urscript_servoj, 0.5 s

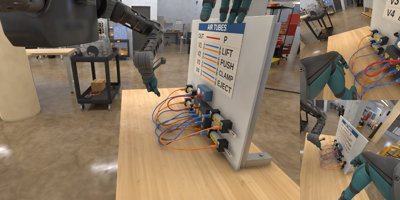R joints 107 62 -94 95 -53 75 148, 512 -244 591, -17 7 -98, 39 92 0, 96, tips 15 -12 123, 21 106 124, 4 106 125, -13 107 122. L joints 59 50 -105 131 -136 108 31, 308 241 237, 38 -1 -92, 41 -90 18, 37, tips 15 -11 114, 15 -83 114, 6 -43 74, -10 -40 66. Torso joints 647. Base. Camera 478 -629 575, -22 90 -38, 97 24 0
servoj([1.8681, 1.0860, -1.6370, 1.6519, -0.9236, 1.3023, 2.5856]) # right
rq_move(0) # right
set_thumb([0.015, -0.012, 0.123]) # right
set_index([0.021, 0.106, 0.124]) # right
set_middle([0.004, 0.106, 0.125]) # right
set_ring([-0.013, 0.107, 0.122]) # right
servoj([1.0317, 0.8777, -1.8311, 2.2866, -2.3690, 1.8859, 0.5452]) # left
rq_move(156) # left
set_thumb([0.015, -0.011, 0.114]) # left
set_index([0.015, -0.083, 0.114]) # left
set_middle([0.006, -0.043, 0.074]) # left
set_ring([-0.010, -0.040, 0.066]) # left
set_torso([0.647])
set_base([0.000, 0.000, 0.0000])

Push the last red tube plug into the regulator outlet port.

halt
